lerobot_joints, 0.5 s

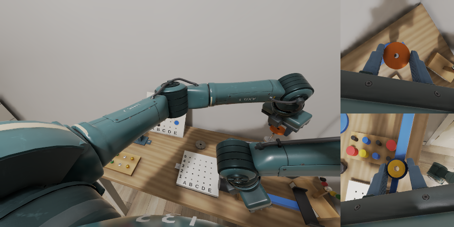R joints 103 6 -111 119 82 -96 -18, 349 -61 114, 33 -40 -86, -77 -64 0, 35. L joints 83 0 -78 64 -118 73 33, 603 -98 170, 43 -25 -87, -51 -86 0, 46. Torso joints 374. Base. Head 33 39. Camera 101 47 513, 65 42 -63, 55 -84 0
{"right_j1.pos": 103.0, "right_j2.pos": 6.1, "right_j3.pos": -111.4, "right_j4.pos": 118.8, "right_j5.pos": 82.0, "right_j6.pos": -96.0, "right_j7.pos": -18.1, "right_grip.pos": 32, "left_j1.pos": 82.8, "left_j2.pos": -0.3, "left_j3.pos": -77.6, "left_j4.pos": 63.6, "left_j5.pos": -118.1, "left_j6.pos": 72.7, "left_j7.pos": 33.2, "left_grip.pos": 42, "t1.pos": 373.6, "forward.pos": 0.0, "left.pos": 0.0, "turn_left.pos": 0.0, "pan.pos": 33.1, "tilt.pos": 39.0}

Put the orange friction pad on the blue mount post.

{"right_j1.pos": 103.1, "right_j2.pos": 6.1, "right_j3.pos": -111.4, "right_j4.pos": 118.8, "right_j5.pos": 82.1, "right_j6.pos": -96.1, "right_j7.pos": -18.1, "right_grip.pos": 22, "left_j1.pos": 82.2, "left_j2.pos": 0.0, "left_j3.pos": -77.8, "left_j4.pos": 63.4, "left_j5.pos": -118.4, "left_j6.pos": 72.0, "left_j7.pos": 32.9, "left_grip.pos": 34, "t1.pos": 373.7, "forward.pos": -0.1, "left.pos": 0.0, "turn_left.pos": 0.0, "pan.pos": 33.0, "tilt.pos": 39.0}
